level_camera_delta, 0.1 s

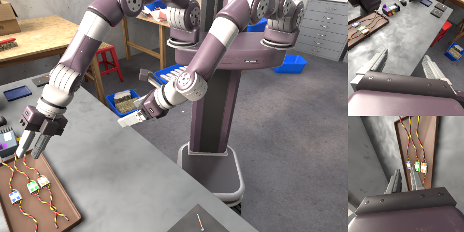R -389 435 426, -49 75 -45, 54 66 52, 27. L -130 401 563, -79 56 25, 30 1 95, 94. Camera 542, 0 59 81, 100 -1 0

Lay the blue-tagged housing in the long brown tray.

R515482515501500499500 L500500500500500500500
